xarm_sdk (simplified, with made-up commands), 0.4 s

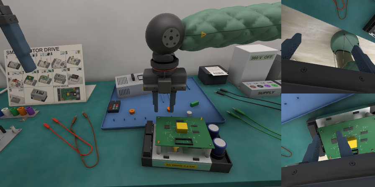R 602 122 985, -1 -1 -100, -28 -96 1, 35. L 532 446 1183, 0 0 -100, 0 -100 0, 110. Camera 278 228 1251, 84 -10 -53, -16 -98 -7
right.set_servo_cartesian([602.1, 122.1, 985.1, 179.6, 0.3, -16.4])
right.set_gripper_position(272)
left.set_servo_cartesian([531.9, 445.7, 1182.8, 179.9, 0.1, 0.1])
left.set_gripper_position(850)

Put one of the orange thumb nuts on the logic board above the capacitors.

right.set_servo_cartesian([687.5, 171.4, 953.1, 179.9, -0.1, -16.4])
right.set_gripper_position(296)
left.set_servo_cartesian([532.3, 445.5, 1182.4, 179.9, 0.1, 0.0])
